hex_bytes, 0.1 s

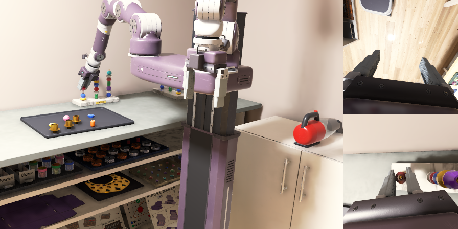R -441 439 2057, -42 85 32, 61 0 79, 27. L 93 225 998, 0 100 0, 69 0 -73, 94. Base. Camera 534, 1 26 96, 100 -5 0

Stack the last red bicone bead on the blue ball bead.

7E1803833800800800D2B8007FC7FF800800800000800800800
